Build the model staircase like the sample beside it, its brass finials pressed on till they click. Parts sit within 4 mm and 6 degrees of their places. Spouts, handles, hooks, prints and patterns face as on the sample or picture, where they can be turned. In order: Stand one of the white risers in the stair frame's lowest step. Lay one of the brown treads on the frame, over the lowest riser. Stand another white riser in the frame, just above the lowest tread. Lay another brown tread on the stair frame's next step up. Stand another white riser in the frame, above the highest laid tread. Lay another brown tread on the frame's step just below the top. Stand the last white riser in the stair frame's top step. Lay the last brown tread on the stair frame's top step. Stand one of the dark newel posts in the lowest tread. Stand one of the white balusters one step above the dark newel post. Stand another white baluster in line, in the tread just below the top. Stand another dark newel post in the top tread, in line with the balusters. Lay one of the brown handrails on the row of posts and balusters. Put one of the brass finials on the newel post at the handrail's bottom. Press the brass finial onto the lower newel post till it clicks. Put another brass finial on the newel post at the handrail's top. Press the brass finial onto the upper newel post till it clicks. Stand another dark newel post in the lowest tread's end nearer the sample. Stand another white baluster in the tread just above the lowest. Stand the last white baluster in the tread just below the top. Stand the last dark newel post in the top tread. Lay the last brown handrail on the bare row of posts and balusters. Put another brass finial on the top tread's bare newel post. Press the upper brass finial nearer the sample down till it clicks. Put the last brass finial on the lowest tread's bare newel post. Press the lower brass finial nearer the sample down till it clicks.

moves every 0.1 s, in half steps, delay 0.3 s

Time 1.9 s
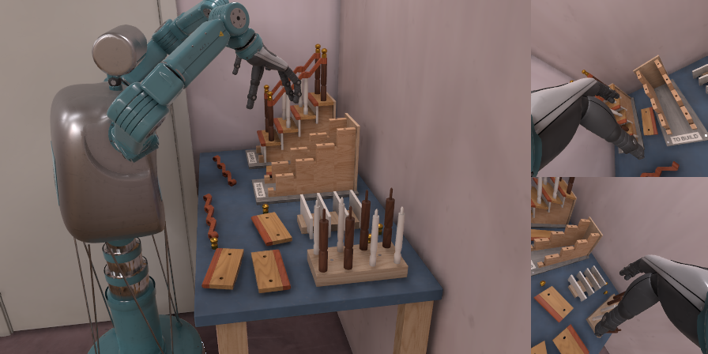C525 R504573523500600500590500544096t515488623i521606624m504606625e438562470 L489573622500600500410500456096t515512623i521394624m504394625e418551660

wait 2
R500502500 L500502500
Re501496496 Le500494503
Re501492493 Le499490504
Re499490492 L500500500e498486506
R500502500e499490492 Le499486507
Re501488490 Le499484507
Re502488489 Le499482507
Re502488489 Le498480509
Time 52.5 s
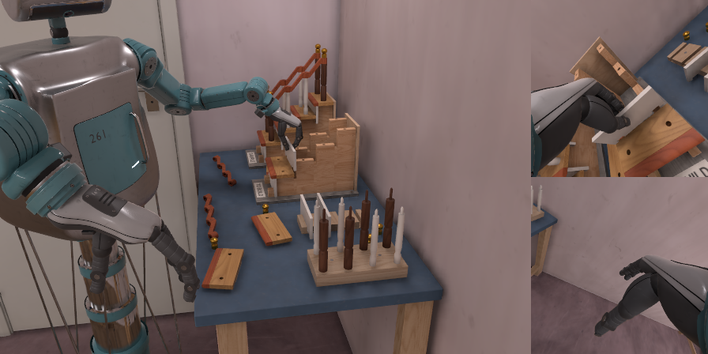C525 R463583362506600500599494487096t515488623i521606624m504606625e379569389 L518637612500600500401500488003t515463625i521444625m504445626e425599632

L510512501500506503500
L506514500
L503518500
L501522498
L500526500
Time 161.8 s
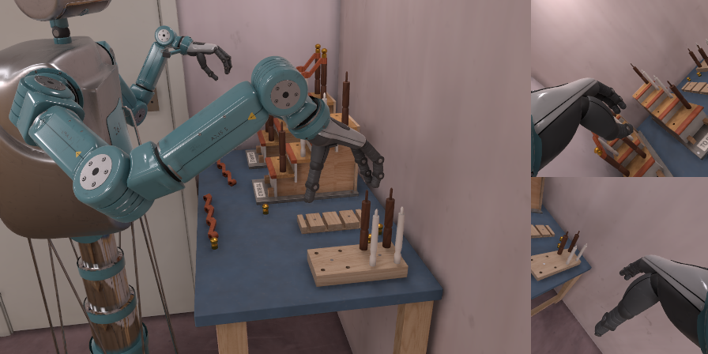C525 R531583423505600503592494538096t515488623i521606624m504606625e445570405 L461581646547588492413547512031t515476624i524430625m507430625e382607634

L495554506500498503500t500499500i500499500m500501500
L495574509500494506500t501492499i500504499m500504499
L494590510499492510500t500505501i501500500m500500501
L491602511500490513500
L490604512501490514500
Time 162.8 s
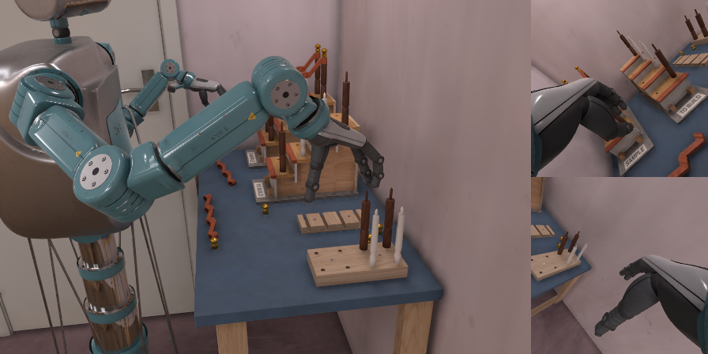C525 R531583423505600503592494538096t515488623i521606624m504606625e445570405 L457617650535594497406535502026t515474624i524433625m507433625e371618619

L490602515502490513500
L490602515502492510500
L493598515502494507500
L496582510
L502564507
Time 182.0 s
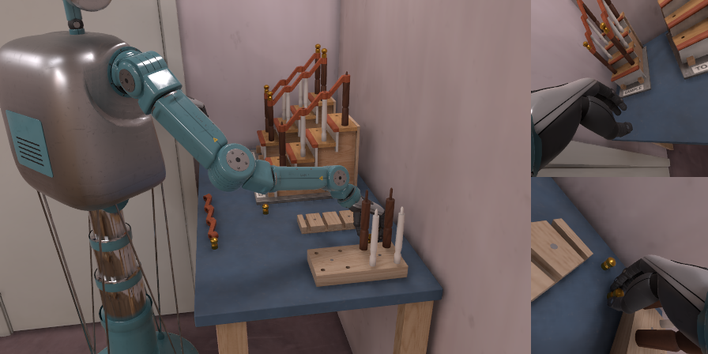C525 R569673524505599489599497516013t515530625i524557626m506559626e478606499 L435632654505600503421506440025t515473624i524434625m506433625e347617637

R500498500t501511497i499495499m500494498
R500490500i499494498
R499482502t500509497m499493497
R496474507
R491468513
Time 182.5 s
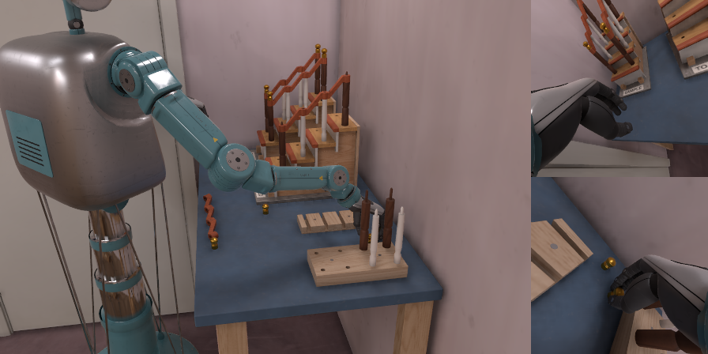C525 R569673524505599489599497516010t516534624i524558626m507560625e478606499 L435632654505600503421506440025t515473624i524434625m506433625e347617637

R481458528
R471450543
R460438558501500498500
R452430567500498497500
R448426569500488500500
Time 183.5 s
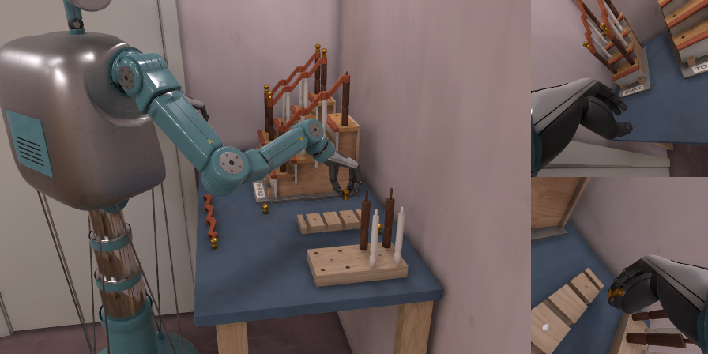C525 R553646546508599489597495525010t516534624i524557625m506559625e475605492 L435632654505600503421506440025t515473624i524434625m506433625e347617637

R432424555502458504500
R431426552502458504500
R430426553502458504500
R430426553502458504500
R432430560500458506500
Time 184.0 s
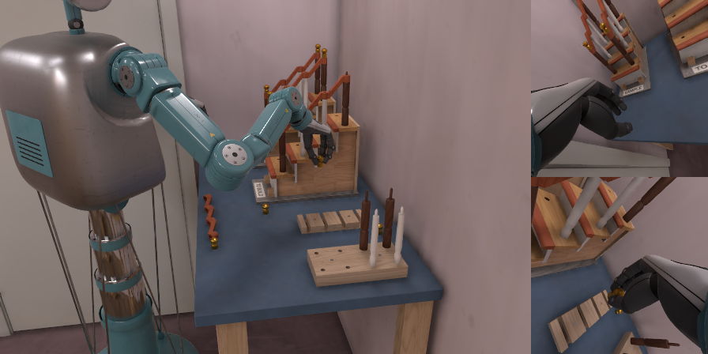C525 R535626561509599493582496557010t516534624i524557625m506559625e478600489 L435632654505600503421506440025t515473624i524434625m506433625e347617637

R437432567502458507500
R446438578502460507500
R457446587502464504500
R471460589502474504500
R479472582503486503500
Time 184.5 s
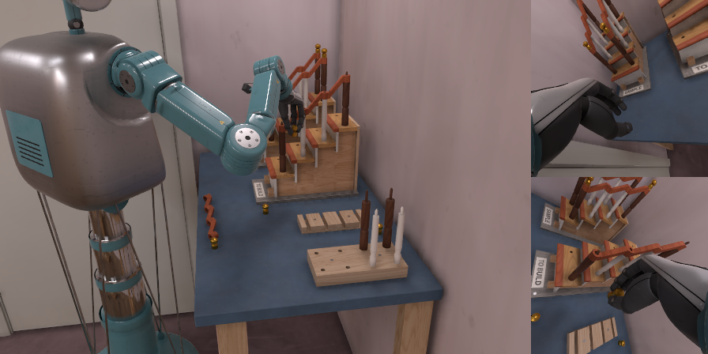C525 R517608577507600497556498583010t516534624i524557625m506559625e487592493 L435632654505600503421506440025t515473624i524434625m506433625e347617637

R489488565502494501500
R495500543
R497510521
R499514507
R502512501
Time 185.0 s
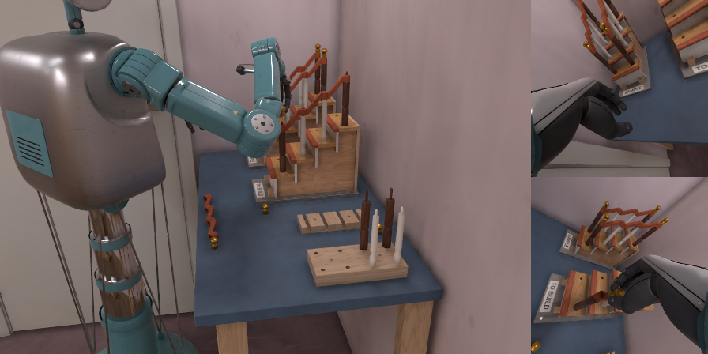C525 R511600597506600498541499591010t516534624i524557625m506559625e494590514 L435632654505600503421506440025t515473624i524434625m506433625e347617637

hold
hold
hold
hold
R500504497501500498500
R498508496503500497500
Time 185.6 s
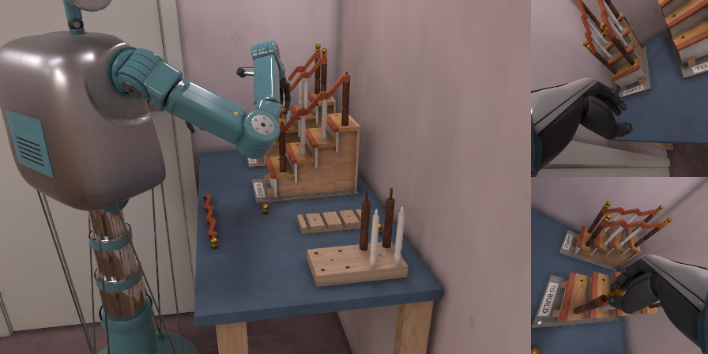C525 R511602599506600499541499591010t516534624i524557625m506559625e494592516 L435632654505600503421506440025t515473624i524434625m506433625e347617637

R497512495
R497512497501500498500
R498516499
R500516500
R500516500
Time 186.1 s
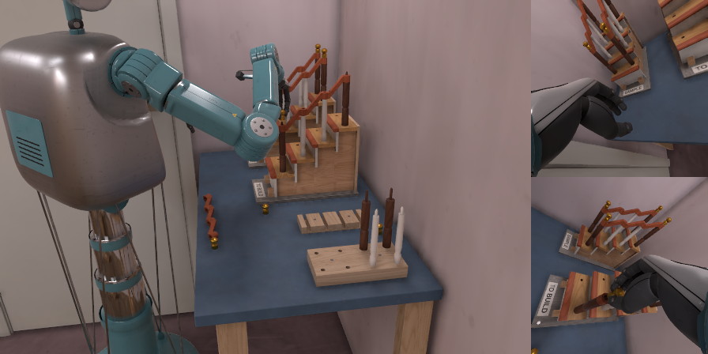C525 R511604598507600500541497591010t516534624i524557625m506559625e493593514 L435632654505600503421506440025t515473624i524434625m506433625e347617637

R502514501
hold
hold
hold
Rt500505499i500498500m500497499
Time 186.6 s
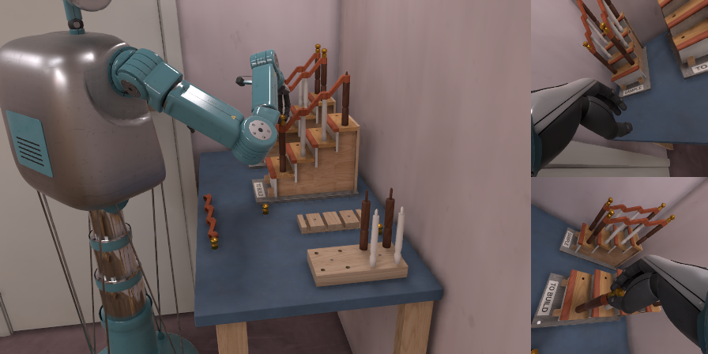C525 R511608598507600500541497591010t516534624i524557625m506559625e492594512 L435632654505600503421506440025t515473624i524434625m506433625e347617637

R500500500t500499500i500500501m500499500
Ri500501500m500501500
R500500500t500499500i500501499m500502500
Rt500499500i500502499m500503500
Rt500498500i500503500m500503500
Rt500494500i500507500m500506500
R500498500t500495500
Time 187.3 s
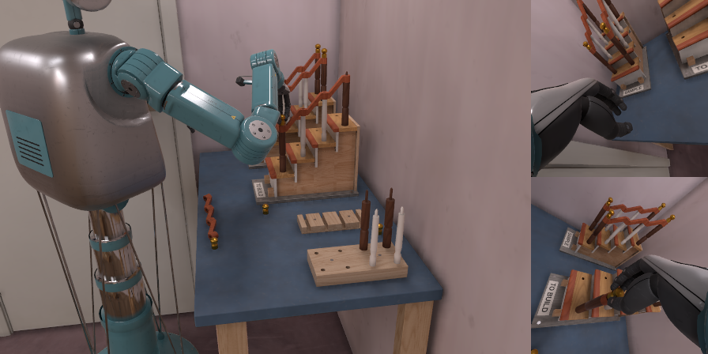C525 R511608598507600500541497591013t516532624i524558625m506560625e492594512 L435632654505600503421506440025t515473624i524434625m506433625e347617637

R500492500t500497500i500505500
R500484500
R501476498499500504500
R503470497499500510500t500503500i500499500m500498500
R503472497501500511500t500505500i500497500m500495500
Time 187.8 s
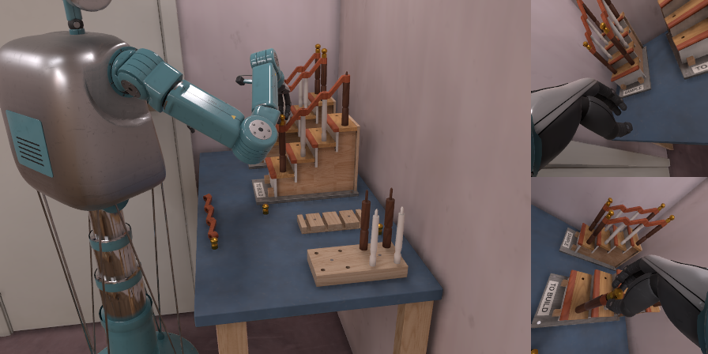C525 R511607598507600500541497591025t515527624i524566625m506567625e492594513 L435632654505600503421506440025t515473624i524434625m506433625e347617637

R501478498501500508500
Rt500504500i500497500m501495500
R500496500t500503500i500497500m501495500
Rt500503500i500497500m500495500
Rt500503500i500496500m500495500
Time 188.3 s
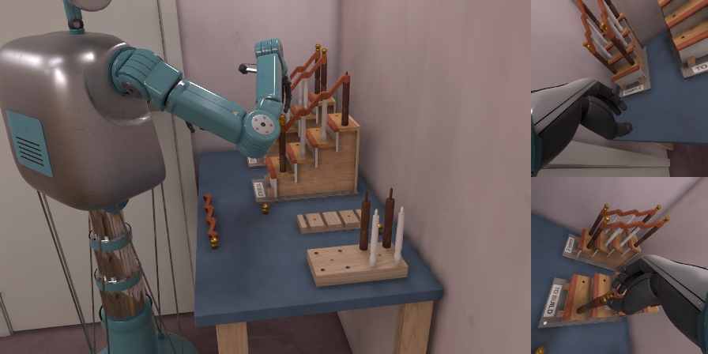C525 R511600598500600500541499591017t515531624i524563625m506562625e494591515 L435632654505600503421506440025t515473624i524434625m506433625e347617637

Rt500503500i500496500m500495500
Rt499503500i500496500m500495500
Rt499504500i500496500m500495500
Ri500496500m500496500
Rt500504500i500496500
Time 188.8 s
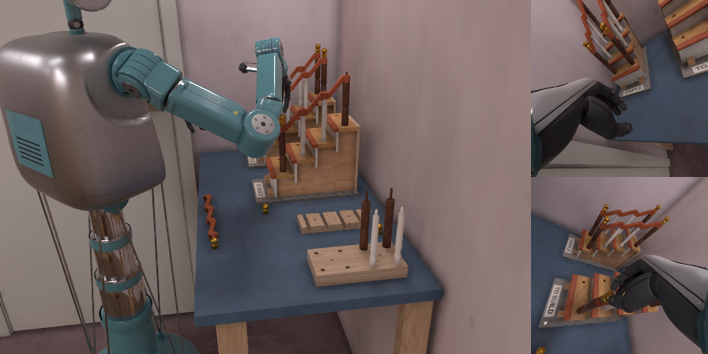C525 R511600598500600500541500591007t516535624i524558625m507555625e494591515 L435632654505600503421506440025t515473624i524434625m506433625e347617637

Rt500504500i500496500
Rt500504500i500496500
Rt500501500i499500500
R500502500t501505498i499498499m499497498
R502508501t501509497i499496499m499495498
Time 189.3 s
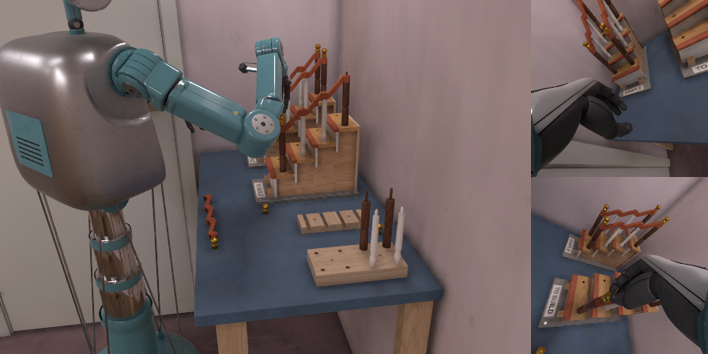C525 R511600598500600500541500591000t515540624i524553625m507551626e494591515 L435632654505600503421506440025t515473624i524434625m506433625e347617637

R503516500500500503500t501510496i499495498m499495497
R501524498497500503500t500503499i500499499m500498499
R500530497496500502500i500499500
R500536497495498503500t500506498i499498499m500498499
R498544496493498505500t501510497i499497499m500497499
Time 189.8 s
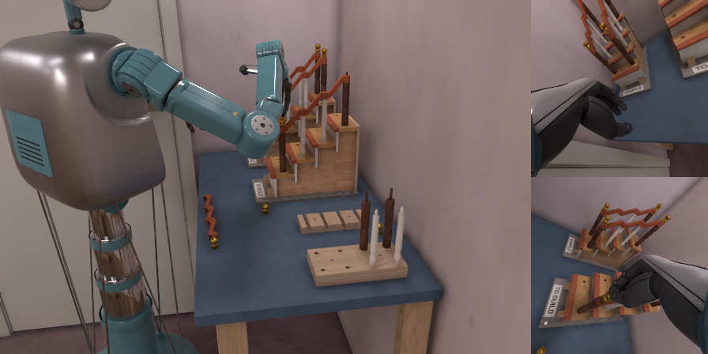C525 R511602598499600501542500591000t515542624i524551625m506549624e494591515 L435632654505600503421506440025t515473624i524434625m506433625e347617637

R500546494
Rt501508498i499498500m500497500
Rt501506498i499499500m500498500
hold
hold
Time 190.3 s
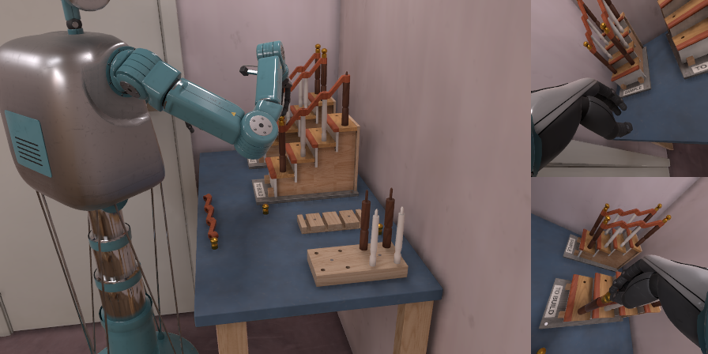C525 R511602598499600501541499591000t515541624i524550624m506548623e494592514 L434632654506600503421506440025t515473624i524434625m506433625e347617637

R500540497
R500532497493500502500
R500520497497500500500t500501499i500504501m501504501
R501506498t500493500i502511501m501513502
R501496498500500500500t500487500i501514501m500514501
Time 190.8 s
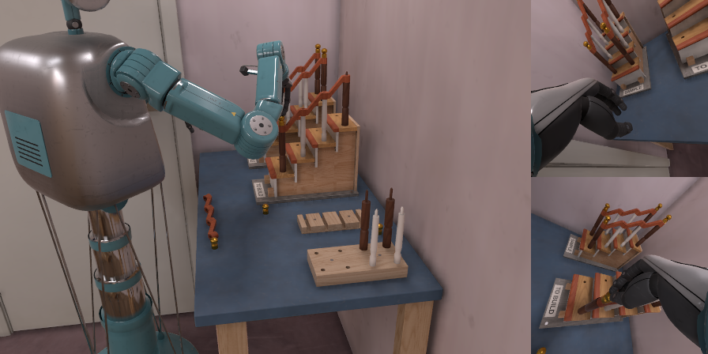C525 R511602598499600501541500591000t515541624i523549624m506547623e494592515 L434632654505600503421506440025t515473624i524434625m506433625e347617637

R500486500t499487501i501514501m501516501
R499480502i499510500m500514501
R499482502i499504500m500507501
Rt500498500
R500498500m500499500
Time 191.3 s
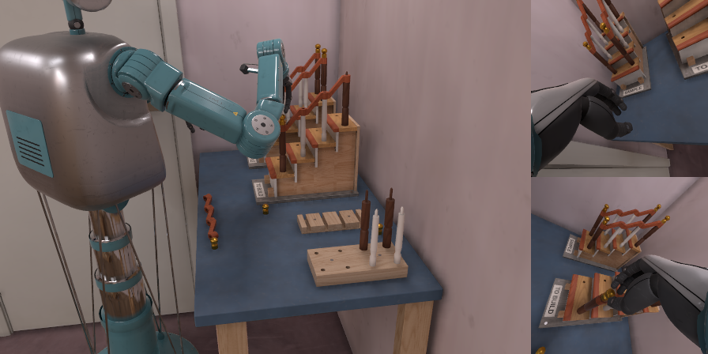C525 R511600598499600501541500591019t515530624i525564626m507563625e494591515 L435632654505600503421506440025t515473624i524434625m506433625e347617637

hold
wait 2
R500494500t500496500i500504500m500504500
R500490500500498500500
R500490500501490498500
R503492500501480498500
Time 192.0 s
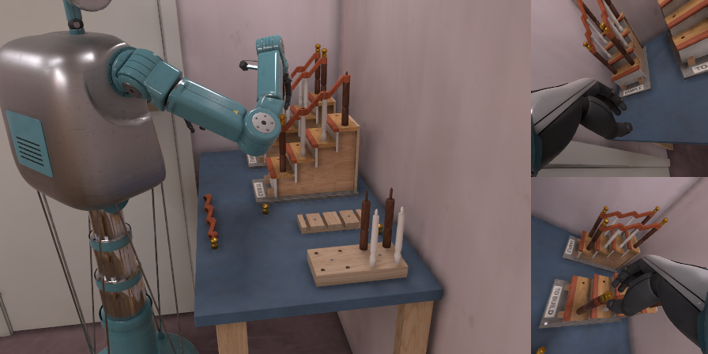C525 R511599598499600501541500591025t515527624i524567626m507567625e495590516 L435632654505600503421506440025t515473624i524434625m506433625e347617637

R502492501501468498500
R500492503501460498500
R500496506500456500500
R502502507500454500500
R500506506500458500500
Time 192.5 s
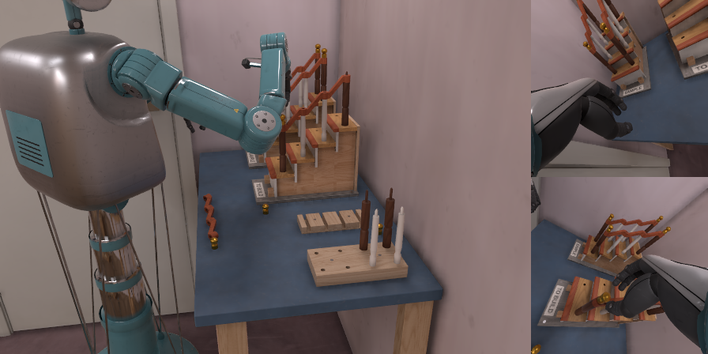C525 R511596598500600501528499596033t515523624i524571626m507571625e496589516 L435632654505600503421506440025t515473624i524434625m506433625e347617637

R500508503498464499500
R500510500497472500500
R500512500497482500500
R500514500500490500500
R500514500500496500500
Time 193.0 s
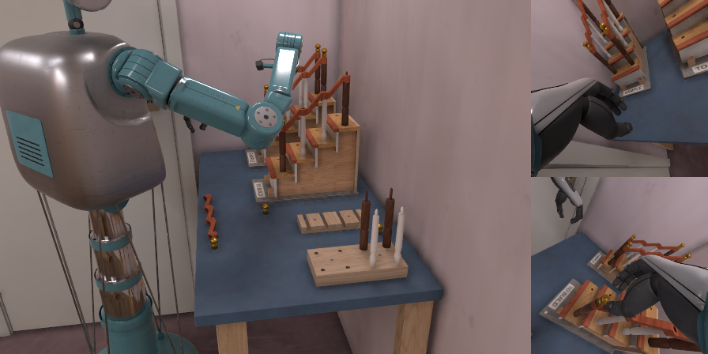C525 R511597599500600501490499599033t515523624i524571626m507571625e497587519 L435632654505600503421506440025t515473624i524434625m506433625e347617637

R500510500
hold
hold
hold
hold
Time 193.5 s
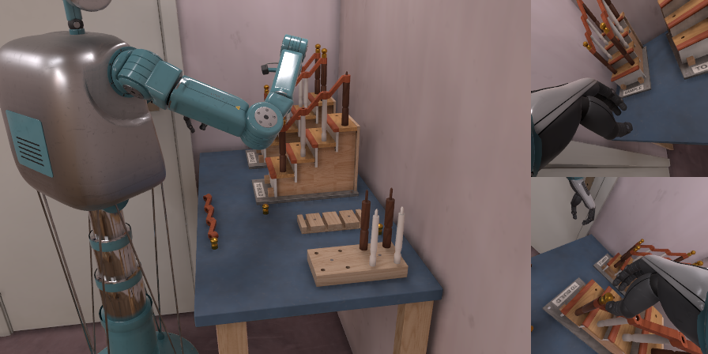C525 R511600599500600500481500598033t515523624i524571626m507571625e496588520 L435632654505600503421506440025t515473624i524434625m506433625e347617637

R501508498
R500516497
R500526497500502500500
R501532498t500504500i500497500m500497500
R501532498t500506500i500494500m500495500
R500522500m500495500
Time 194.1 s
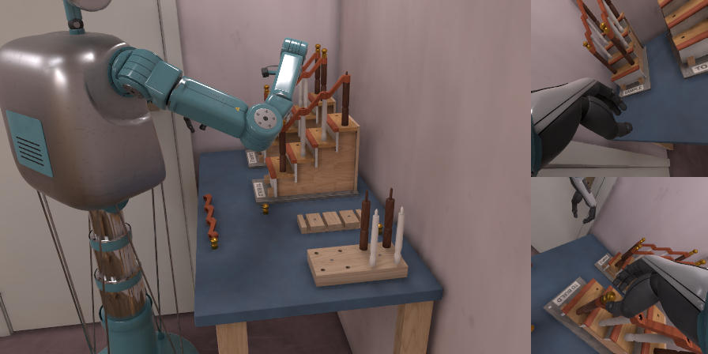C525 R511602599500600500481500598033t515523624i524571626m507571625e496588519 L435632654505600503421506440025t515473624i524434625m506433625e347617637

R500510500t500505500i500494500m500495500
Rt500504500i500494500m500495500
Rt500504500i500494500m500495500
Rt500504500i500494500m500494500
Rt500504500i500494500m500494500
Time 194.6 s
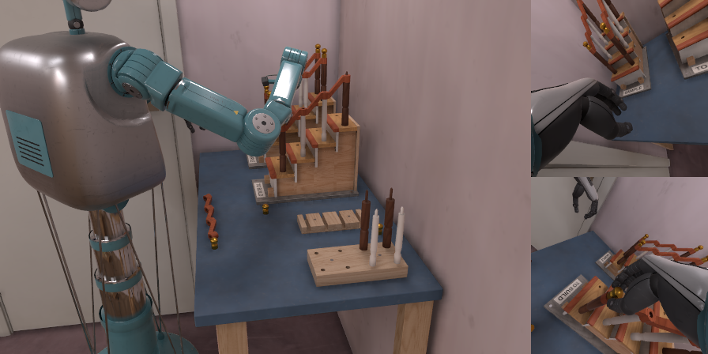C525 R512608599500600500482500598020t515529624i524564626m507565625e495591517 L435632654505600503421506440025t515473624i524434625m506433625e347617637

Rt500500499i500499500m500494500
Rt501504499i500498499m500499499
R500502500t501510497i499496498m499498498
Rt501513496i499495498m499497497
Rt501510497i499496498m499497498
Rm500496499
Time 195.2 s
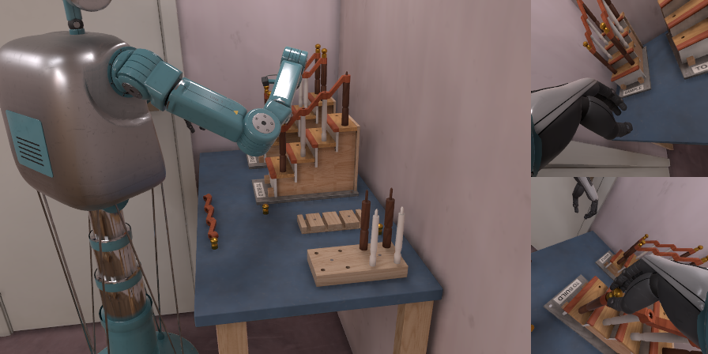C525 R512608599500600500481500598013t515530625i524558626m507558626e495591517 L435632654505600503421506440025t515473624i524434625m506433625e347617637

Ri499495499m500496499
Rm500495498
R498498499
R497498497501500498500t501509498
R497500497501500496500i499495498
R498500496t501510497
hold
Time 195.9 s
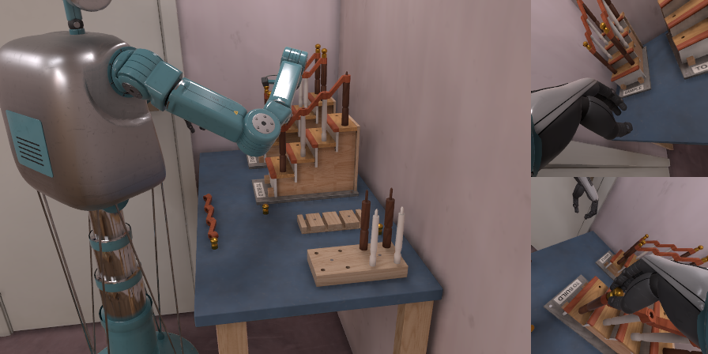C525 R511608599500600500481500598010t515533624i524558626m506559625e494591517 L435632654505600503421506440025t515473624i524434625m506433625e347617637

R500500500t501511497i499495498
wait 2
R500498500t500508498i499496499m500496499
Rt500503499i500499499m500499499
R500498500t500499500i500501500m500501500
Rt500499500i500501500m500501500
Rt500498500i500502500m500502500
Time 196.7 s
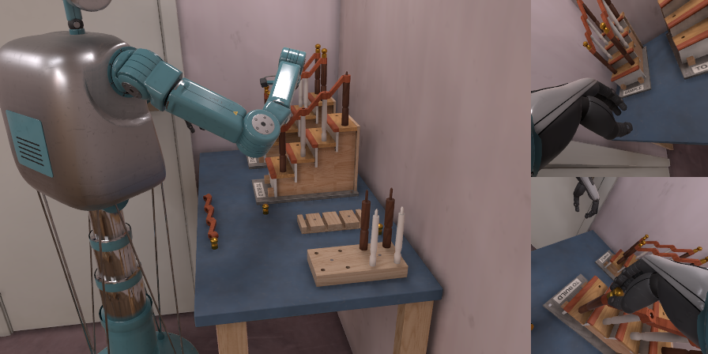C525 R511608598502600501481499598011t515533624i524558625m506560625e494591516 L435632654505600503421506440025t515473624i524434625m506433625e347617637

R500498500t500501500i499500500m500500499
R500490500t500497500i500503500m500503500
R500480500t500492500i500510500m500509500
R500466497t500491500i500513500m500511500
R502456494
R514454478t500498500i500504500m500503500
R529464457500502500500
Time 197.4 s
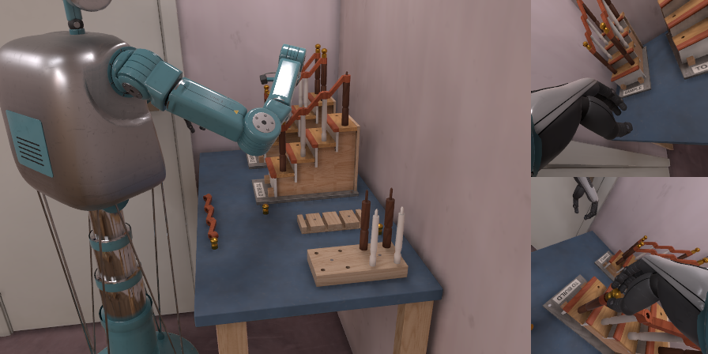C525 R511605598502600501481499598024t515527624i524565625m506566625e495590516 L435632654505600503421506440025t515473624i524434625m506433625e347617637

R546480434501510498500i500498500m500499500e501486453
R557498422501518496500
R564520420502528494500
R564538426504538493500
R563554433504544490500e464518429
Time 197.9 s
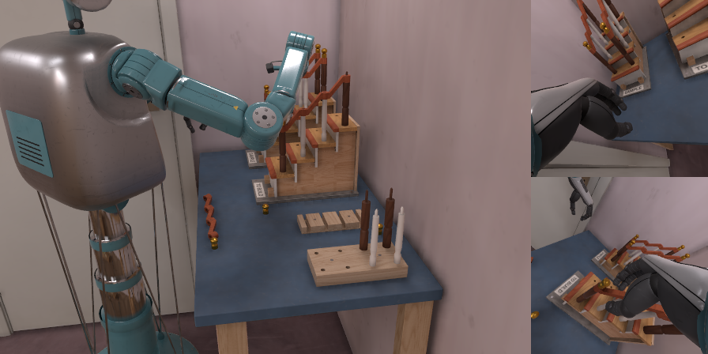C525 R518596588503600501486499599033t515523624i524571625m506571625e497585512 L435632654505600503421506440025t515473624i524434625m506433625e347617637

R561564442505546488500e458534445
R557574449506548487500e453544459
R556580453506548487500e451550471
R556582453506548487500e451554484
R555586455506548487500
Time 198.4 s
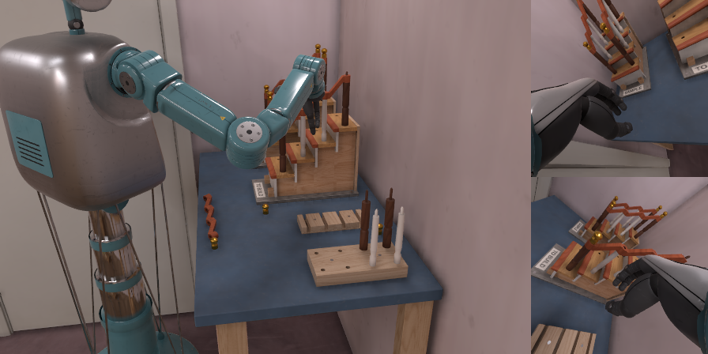C525 R535608570511599503522494597033t515523624i524570625m506571625e489588493 L435632654505600503421506440025t515473624i524434625m506433625e347617637

R554586456508550488500
R554584456509550487500
R555582455509550487500
R555582455509550487500
R555582455508544488500
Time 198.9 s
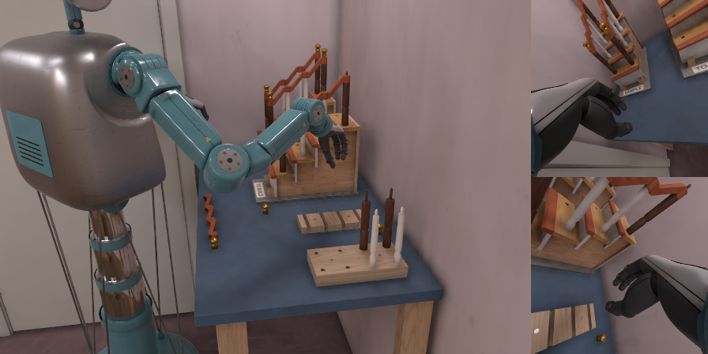C525 R551630557523597502561484578033t515523624i524570625m506571625e476602489 L435632654505600503421506440025t515473624i524434625m506433625e347617637

R553580454508536491500
R553578454507524492500
R551574459504514495500
R542566470
R533554481
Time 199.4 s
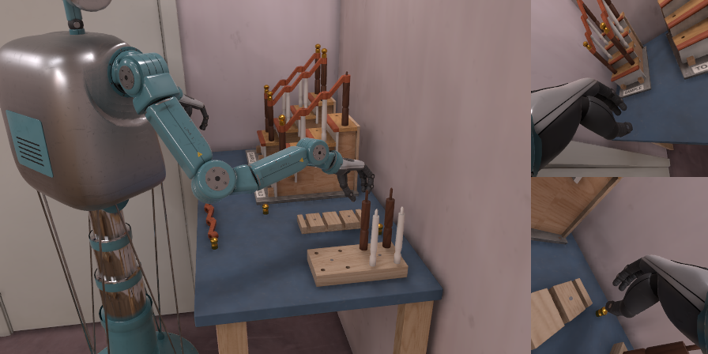C525 R566651544533595499583472548033t515523624i524570625m506571625e467614497 L435632654505600503421506440025t515473624i524434625m506433625e347617637

R521540491
R511524499
R504512501
hold
hold
